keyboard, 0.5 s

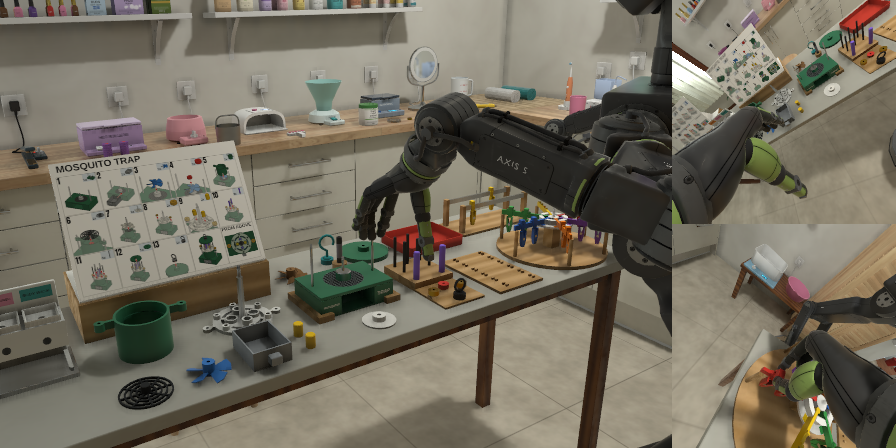R 691 540 1668, -1 100 -3, 46 -2 -89, 2, tips 15 33 124, 16 56 126, 7 45 63, -10 42 56, -22 42 51. L 91 335 869, 0 100 0, 56 0 -83, 96, tips 15 12 123, 21 -106 124, 4 -106 125, -13 -107 122, -28 -104 102. Base. Camera 646, -1 33 94, 100 2 0

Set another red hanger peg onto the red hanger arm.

R> f4 x2 thumb 0 -1 1 index -1 3 1
